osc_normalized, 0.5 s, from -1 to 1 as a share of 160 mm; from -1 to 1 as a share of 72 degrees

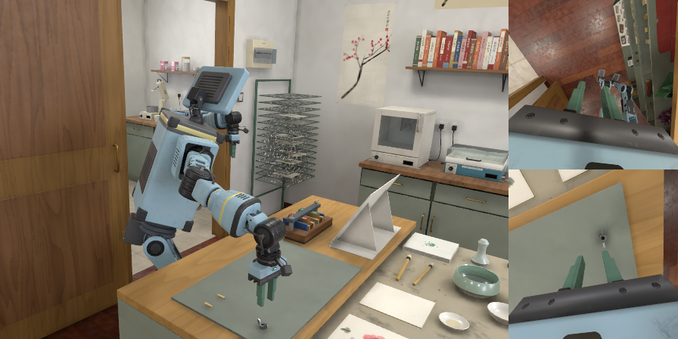R 122 -836 85, 0 0 -100, -89 -46 0, 33. L 342 307 240, 0 0 -100, 1 -100 0, 30. Base. Camera -266 -1772 742, 32 91 -26, 94 -33 4

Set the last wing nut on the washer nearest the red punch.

[-0.102, -0.130, -0.166, 0.001, 0.000, -0.028, 0.40, 0.000, 0.000, 0.000, 0.000, 0.000, 0.000, 0.45, 0.000, 0.000, 0.000]
